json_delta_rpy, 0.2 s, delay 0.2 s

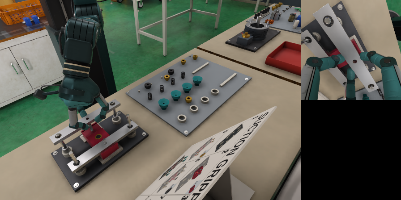R 394 -228 945, -5 -1 -100, -52 85 2, 34, tips 0 -23 150, 26 15 152, -20 11 150. Base. Camera 818 -337 1350, -59 48 -66, 67 74 -6

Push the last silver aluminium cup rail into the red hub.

{"arm": {"position": {"x": 0.0, "y": -0.1, "z": -6.5}, "grip": 0.13}}
